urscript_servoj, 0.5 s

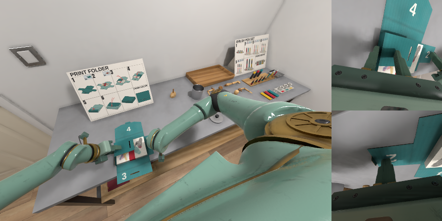R joints 62 35 -101 119 60 -115 142, 394 -168 17, 47 -23 -85, 23 96 -14, 0. L joints 67 38 -93 106 -138 55 -129, 440 57 36, 21 -46 -86, -21 -88 42, 35. Torso joints 348. Base. Camera 127 -42 581, 55 -35 -76, -54 -84 0
servoj([1.0754, 0.6178, -1.7633, 2.0811, 1.0477, -2.0145, 2.4849]) # right
rq_move(255) # right
servoj([1.1639, 0.6551, -1.6254, 1.8493, -2.4148, 0.9556, -2.2574]) # left
rq_move(174) # left
set_torso([0.348])
set_base([0.000, 0.000, 0.0000])

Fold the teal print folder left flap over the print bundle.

servoj([1.0978, 0.6713, -1.7510, 2.1516, 1.0867, -2.0401, 2.4877]) # right
servoj([1.1776, 0.6198, -1.6570, 1.8426, -2.4923, 1.0181, -2.2244]) # left
